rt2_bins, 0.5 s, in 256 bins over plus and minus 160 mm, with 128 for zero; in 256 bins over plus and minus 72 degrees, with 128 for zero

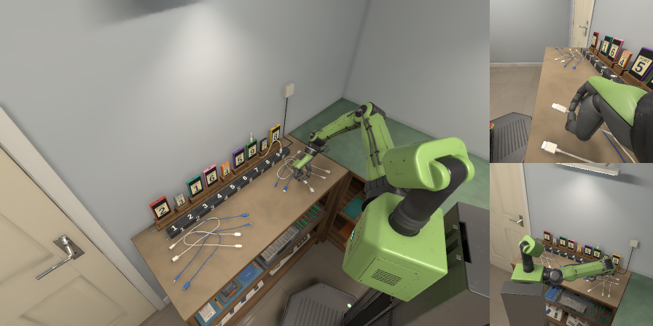R 357 -404 67, -30 37 -88, 76 65 2, 0, tips 17 38 107, 20 52 108, 7 45 63, -10 43 56. Base. Camera 247 448 1041, 31 -62 -72, -91 -42 -3

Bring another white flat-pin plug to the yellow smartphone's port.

0 134 112 211 146 112 149 255 128 132 125 129 123 124 128 128 128 128 129 127 128 128 128
